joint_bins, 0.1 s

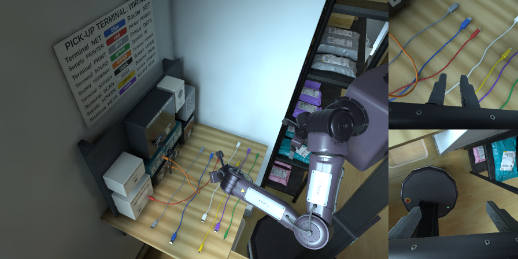R joints -5 14 -53 115 -7 -108 39, 263 -20 110, 2 -17 -99, 35 -92 16, 110. L joints -44 29 32 112 -51 -23 34, 335 399 95, 53 -16 -84, -29 -96 0, 22. Torso joints 914. Base. Camera -182 835 1110, 59 -35 -73, -51 -86 0

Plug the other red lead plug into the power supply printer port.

128 128 128 128 128 128 128 255 141 134 113 123 128 125 126 52 128 128 128 128
